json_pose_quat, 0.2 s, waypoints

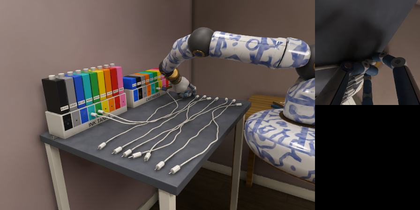R 620 -267 8, -8 -71 -70, -8 -69 72, 20, tips 0 14 124, 17 10 147, -17 10 147. Base. Camera 36 803 352, 57 -76 -31, -81 -59 -4
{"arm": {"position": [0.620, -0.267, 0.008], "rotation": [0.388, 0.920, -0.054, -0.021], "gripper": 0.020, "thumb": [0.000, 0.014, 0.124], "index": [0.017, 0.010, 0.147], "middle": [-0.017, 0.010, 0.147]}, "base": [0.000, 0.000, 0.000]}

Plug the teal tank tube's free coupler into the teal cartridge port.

{"arm": {"position": [0.620, -0.267, 0.006], "rotation": [0.393, 0.918, -0.054, -0.024], "gripper": 0.000, "thumb": [0.000, 0.012, 0.128], "index": [0.007, 0.005, 0.146], "middle": [-0.008, 0.005, 0.146]}}
